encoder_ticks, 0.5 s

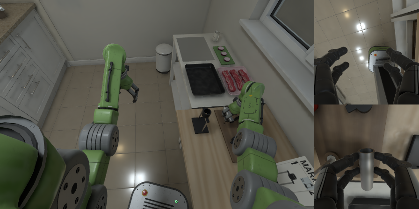R joints 13 29 28 31 146 107 22, 616 -318 74, 0 0 -100, -36 93 0, 26, tips 18 -21 146, 18 21 146, -18 21 146, -18 -21 146. L joints 10 -11 85 39 61 -150 141, 512 274 243, 0 0 -100, 0 -100 0, 80, tips 18 48 147, 18 -48 147, -18 -48 147, -18 48 147. Torso joints 755. Base. Camera 105 15 831, 55 13 -82, 22 -97 0
2191,2378,2370,2397,3708,3260,2303,26,18,-21,146,18,21,146,-18,21,146,-18,-21,146,2163,1928,3018,2492,2747,345,3657,80,18,48,147,18,-48,147,-18,-48,147,-18,48,147,755,0,0,2048

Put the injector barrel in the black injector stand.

2036,2349,2641,2258,3408,3529,1828,11,18,-11,142,18,7,141,-18,7,141,-18,-7,141,2163,1927,3018,2493,2746,346,3656,79,18,48,147,18,-47,147,-18,-47,147,-18,48,146,755,0,0,2048
